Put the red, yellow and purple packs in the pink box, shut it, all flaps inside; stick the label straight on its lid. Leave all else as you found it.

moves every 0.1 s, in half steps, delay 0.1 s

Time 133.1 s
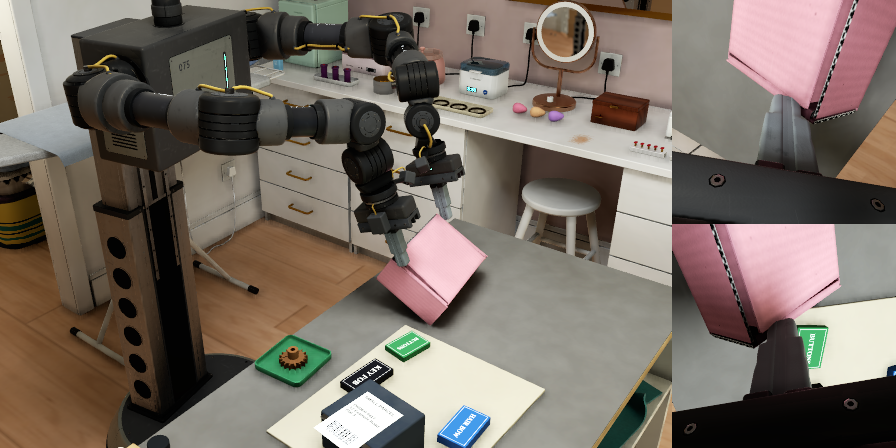C528 R532692561531594489582467453000e457612544 L559692607525594479418533547000e533614681

hold
R504494505504500502500 L498494497500500503500
R504492505506500505500 L499492496503500508500
R505492504507500510500 L501492494504500512500
R505492504507500510500 L501492494504500512500
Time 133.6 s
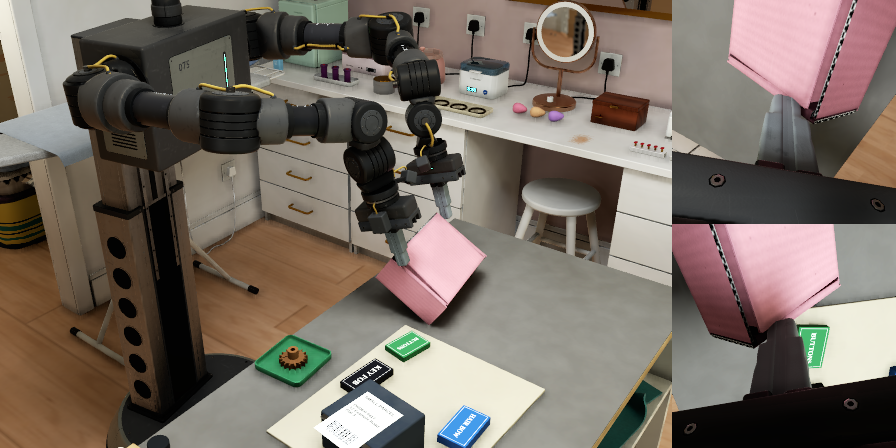C528 R532691561529595490583470453000e458612545 L559691607523595480417530547000e533613680

R505492504508500511500 L499492496504500512500
R504492505508498511500 L498492497507500512500e485488474
R502492503508498511500 L496492495505500514500e481482465
R502492503508500511500e516484528 L496492495505500514500e480482467
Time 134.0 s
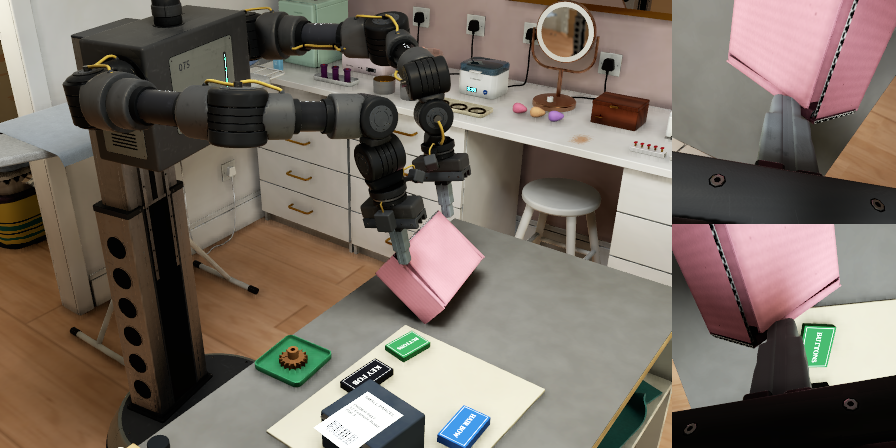C528 R533690561521598495585479451000e461611549 L559690607515598484415521548000e530612675

R502492503508500511500e521484534 L498494497505500514500
R504492505508500511500e519484535 L498494497506500511500
R502494506507500510500 L498494497506500511500
R502494506506500508500 L498494497506500511500e475498461
